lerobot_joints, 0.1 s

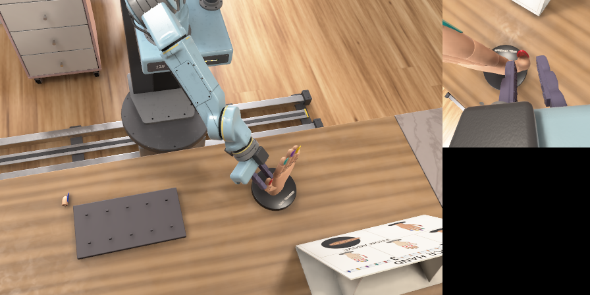R joints 20 50 40 89 18 14 -70, 732 146 165, 53 54 -65, 71 -70 0, 25. Torso joints 497. Base. Camera 1141 -174 1129, -46 20 -87, 23 97 10
{"j1.pos": 19.8, "j2.pos": 49.5, "j3.pos": 39.9, "j4.pos": 89.1, "j5.pos": 18.2, "j6.pos": 14.2, "j7.pos": -70.2, "grip.pos": 35, "t1.pos": 497.5, "forward.pos": 0.0, "left.pos": 0.0, "turn_left.pos": 0.0}

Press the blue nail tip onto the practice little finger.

{"j1.pos": 20.4, "j2.pos": 47.8, "j3.pos": 39.5, "j4.pos": 89.6, "j5.pos": 18.1, "j6.pos": 15.9, "j7.pos": -69.7, "grip.pos": 35, "t1.pos": 497.5, "forward.pos": 0.0, "left.pos": 0.0, "turn_left.pos": 0.0}
